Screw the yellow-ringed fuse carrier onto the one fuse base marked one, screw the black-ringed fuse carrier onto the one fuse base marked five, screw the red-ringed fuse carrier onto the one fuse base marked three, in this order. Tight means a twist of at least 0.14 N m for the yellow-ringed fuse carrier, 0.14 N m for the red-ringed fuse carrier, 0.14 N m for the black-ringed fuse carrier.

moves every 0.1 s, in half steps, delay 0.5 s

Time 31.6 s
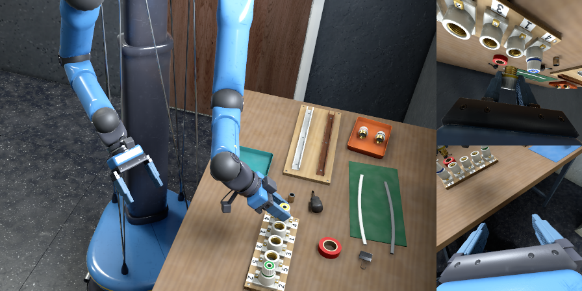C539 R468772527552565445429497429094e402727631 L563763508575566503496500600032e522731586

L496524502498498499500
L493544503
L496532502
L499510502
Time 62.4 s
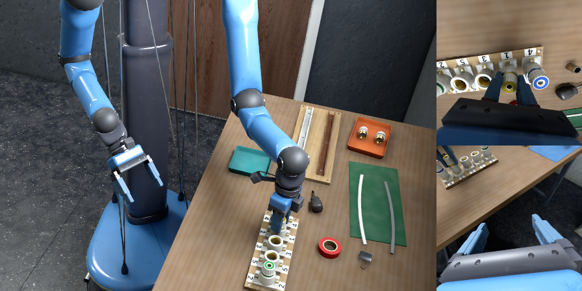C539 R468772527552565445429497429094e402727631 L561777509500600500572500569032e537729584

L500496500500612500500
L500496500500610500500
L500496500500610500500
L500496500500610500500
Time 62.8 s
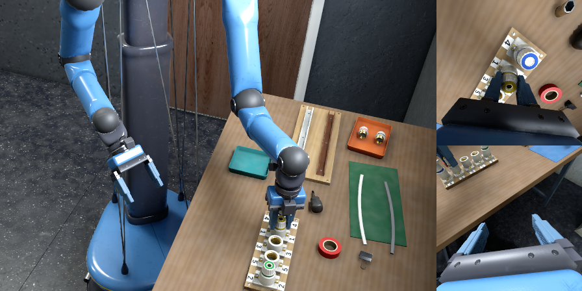C539 R468772527552565445429497429094e402727631 L561777509500600500600500493032e537729584

L500496500500610500500
L500496500500610500500
L500496500500610500500
L500498500500612500500
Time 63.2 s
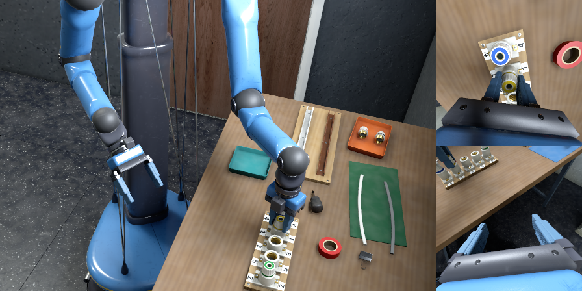C539 R468772527552565445429497429094e402727631 L561777509500600500562500421032e537729584

L499498502500606500500
L499498502500578500500
L499500502500546500500
L499500502500520500500
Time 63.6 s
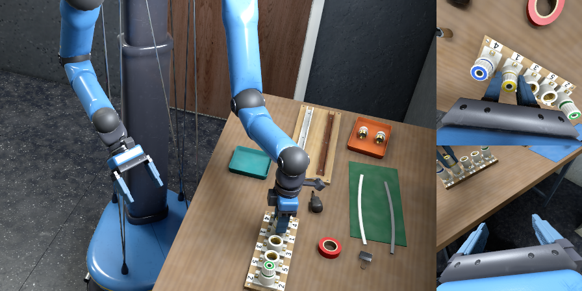C539 R468772527552565445429497429094e402727631 L561777509500600500484500401033e537729584

L499500502500506500500
hold
hold
L500500500500500500510
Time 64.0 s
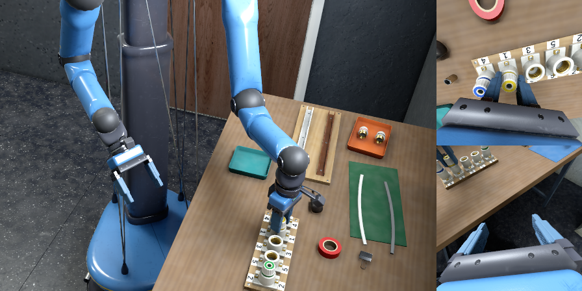C539 R468772527552565445429497429094e402727631 L561776509500600500432500427033e537729584

hold
hold
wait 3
L508478503500494500500
L520440506502484501500
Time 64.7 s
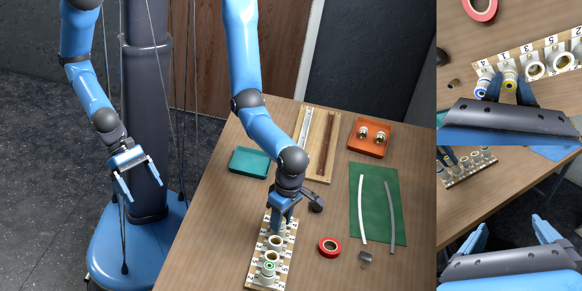C539 R468772527552565445429497429094e402727631 L561776509500600500430500428032e537729584

L545430512502462504500
L575452520501432506500
L594476527503414507500
L599484530505410508500
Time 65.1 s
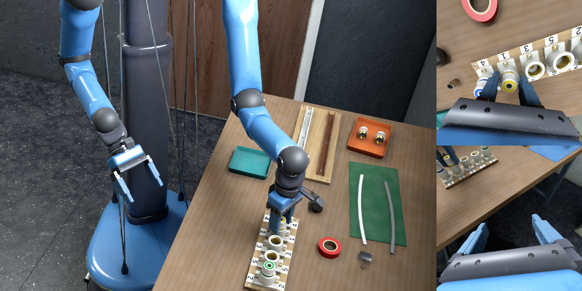C539 R468772527552565445429497429094e402727631 L561776509500600500431500428042e537729584

L598484536505412508500
L595486542506412509500
L591488544506410509500
L590490548506410509500
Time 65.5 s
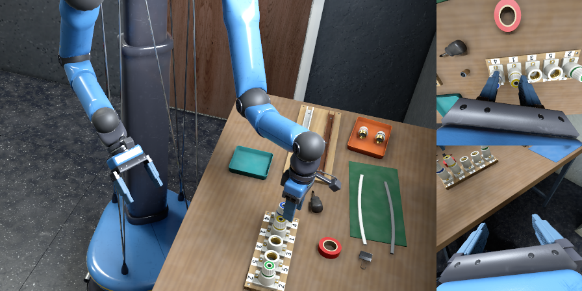C539 R468772527553565445429497429094e402727631 L573764512497600500462499407042e545726582

L589494554506410509500
L587498558508410510500
L582500562510412511500
L579500565510412511500
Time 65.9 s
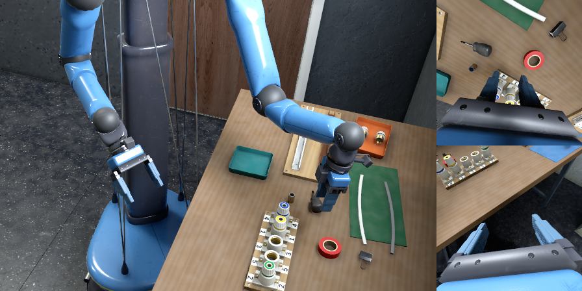C539 R468772527552565445429497429094e402727631 L595761520490599500529503404042e557723583

L577498568510414511500
L574498574510414511500
L570498576509414513500
L565500580510416514500
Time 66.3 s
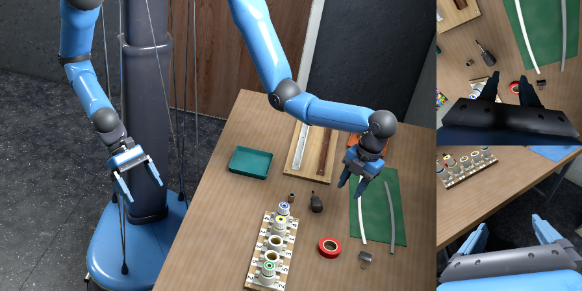C539 R468772527552565445429497429094e402727631 L614761533483598496583512445042e568720588

L561498582510418514500
L560498584510420514500
L557498586509420515500
L550498589510416518500
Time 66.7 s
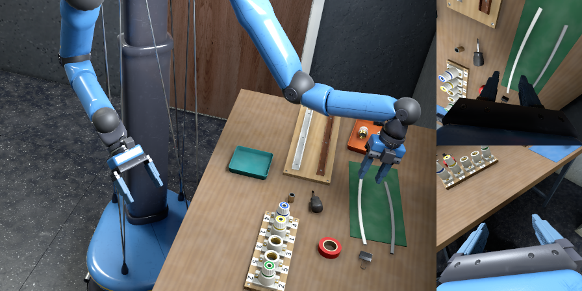C539 R468772527552565445429497429094e402727631 L631760548479597490597522509042e577717596

L546498591510414518500
L544500595509416520500
L538502596509418520500
L534506595508420521500
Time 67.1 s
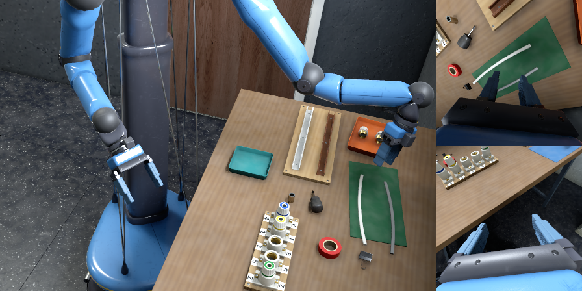C539 R468772527552565445429497429094e402727631 L644760567476596483570529565042e585714606

L530510598509422523500
L527512598508426521500
L522514599507426523500
L516516601505422525500
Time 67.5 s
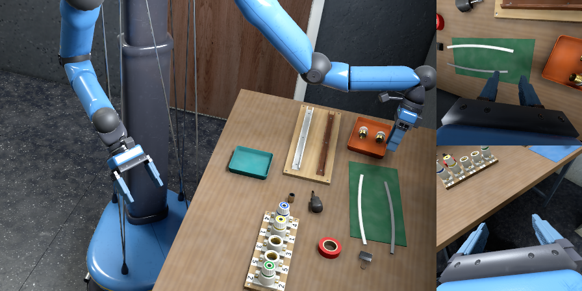C539 R468772527552565445429497429094e402727631 L654760587476593473512530595042e590712617

L514516601505420525500
L511520602504424527500
L507530583503440521500
L505544551503460514500
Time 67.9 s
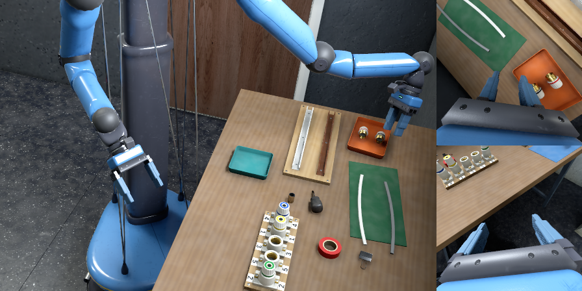C539 R468772527552565445429497429094e402727631 L660763609478591465452521585042e594708630

L502542523503480507500
L501520506502494501500
hold
hold
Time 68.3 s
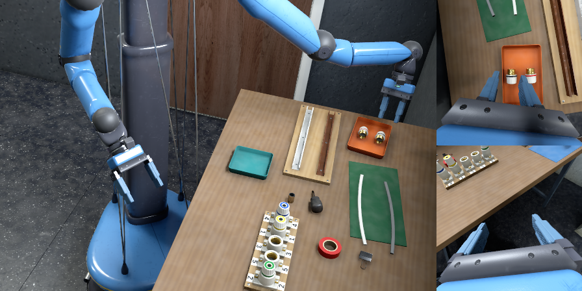C539 R468772527552565445429497429094e402727631 L663767631483588456411505544042e595704642

hold
hold
hold
L490512467500498500500
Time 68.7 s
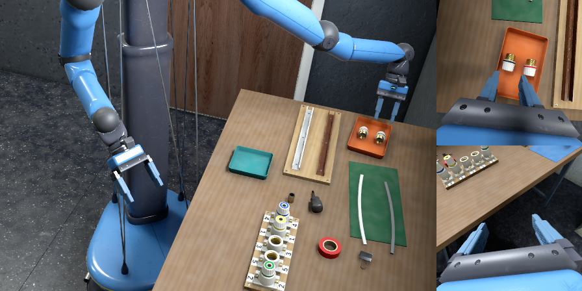C539 R468772527552565445429497429094e402727631 L663774636485588455405500532042e597701644

L482526439502496501500
L482540446
L489540472500498500500
L487526494
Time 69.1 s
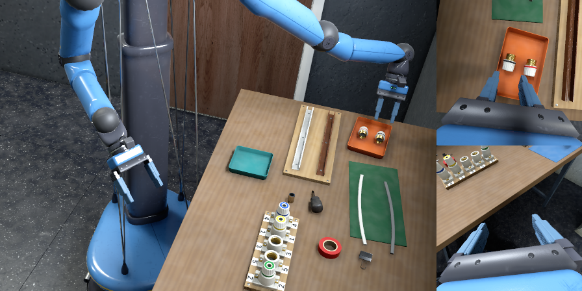C539 R468772527552565445429497429094e402727631 L663774636485588455405500532042e597701644

L485510505
L490508505
L494516501
L500520500
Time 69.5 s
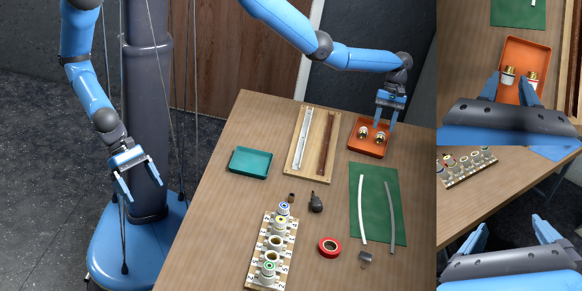C539 R468772527552565445429497429094e402727631 L661780626486588456405500530042e593708639

L500522500
L500514500
hold
hold
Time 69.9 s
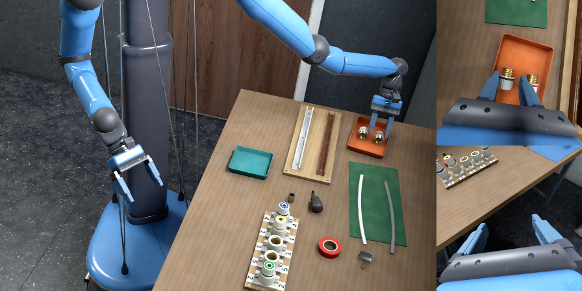C539 R468772527552565445429497429094e402727631 L658784626486588455405500530042e591710639

hold
L500502500500500500460
L500502500500500500460
L500502500500500500460
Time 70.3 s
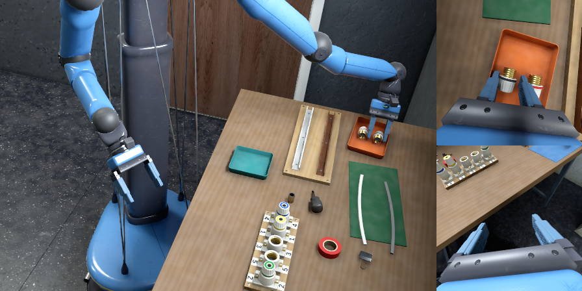C539 R468772527552565445429497429094e402727631 L658787626486588455405500530042e592708639

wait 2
L500502500500500500466
L500498500
L500484500
L500464500
L500440500
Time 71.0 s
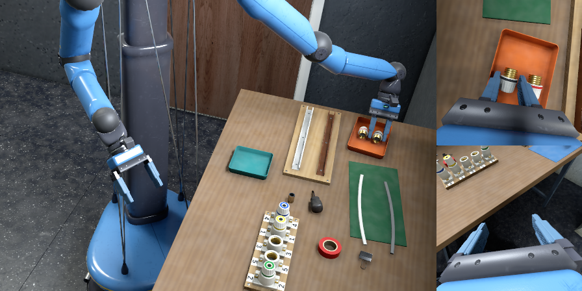C539 R468772527552565445429497429094e402727631 L658787626486588455405500530033e592708639

L498428499
L498452499
L498484499
hold
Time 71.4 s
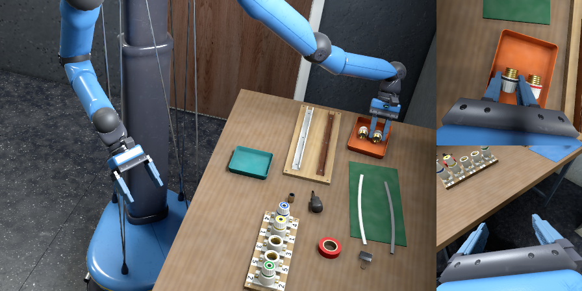C539 R468772527552565445429497429094e402727631 L658785626486588455405500530033e590711639

hold
L485486476504508490500
L465472451505514482500
L453468437505516477500
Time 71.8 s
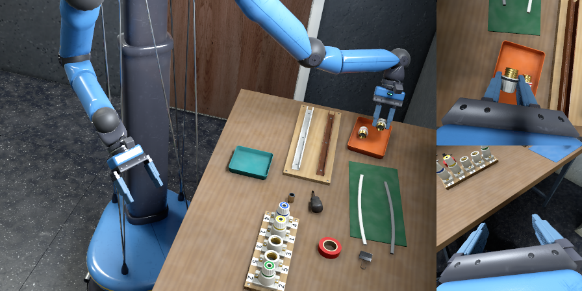C539 R468772527552565445429497429094e402727631 L658773626486588455405500530033e588713638

L448464429506518475500
L443466423507520474500
L441472422508522472500
L442476420508522472500
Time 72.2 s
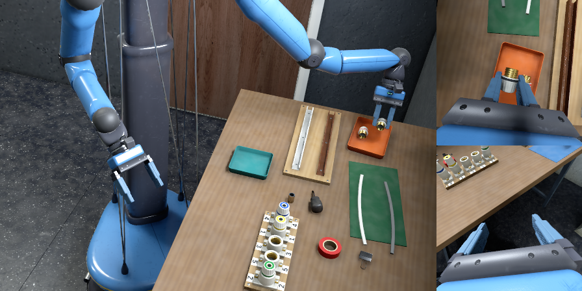C539 R468772527552565445429497429094e402727631 L656772623489590457406504534032e581720635

L443480418507522471500
L441484417507522471500
L441490417508524469500
L441494417511524469500
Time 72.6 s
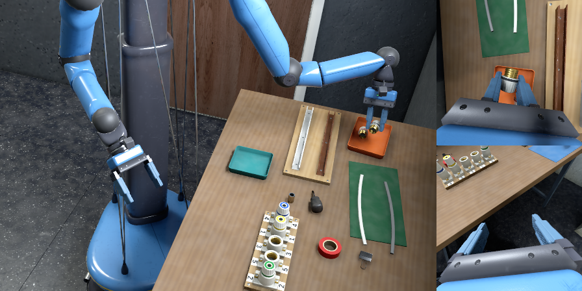C539 R468772527552565445429497429094e402727631 L644764607501593463414520547032e564731626

L441496417509522470500
L441498417507522471500
L441498417508524469500
L441498417508522469500
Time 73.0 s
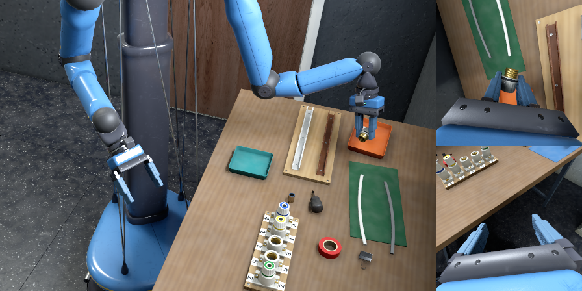C539 R468772527552565445429497429094e402727631 L632760589517593468429534562032e548738621

L441498417507520471500
L441498417507522471500
L440496416508524469500
L440496416508524469500
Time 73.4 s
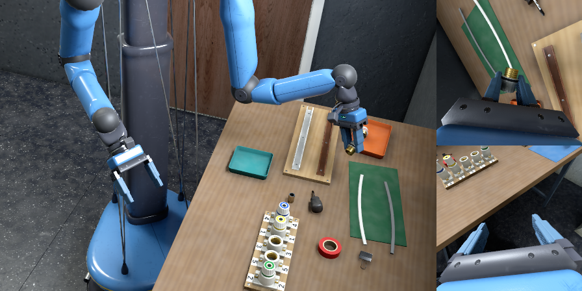C539 R468772527552565445429497429094e402727631 L619760571533590471450543575032e534740621

L440496416507524471500
L440496416507522471500
L441496415509522470500
L441496415509522470500
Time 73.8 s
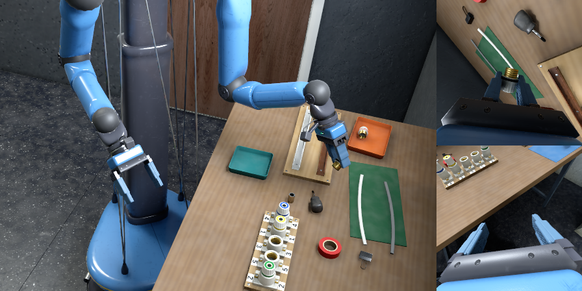C539 R468772527552565445429497429094e402727631 L606759552548582470474546585032e526741624

L441496415507522471500
L438498415507522471500
L438500415508522472500
L438502415509524470500
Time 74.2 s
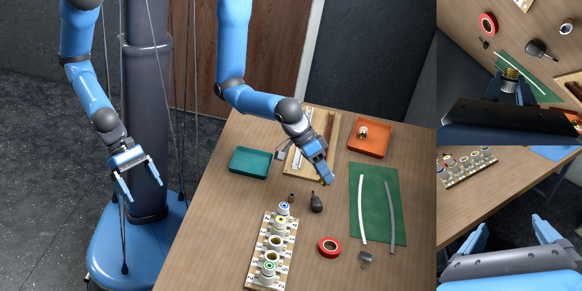C539 R468772527552565445429497429094e402727631 L593758533561572466500543590032e526741622

L438502415509524470500
L438502415509524470500
L436502414508524469500
L439508418508522472500
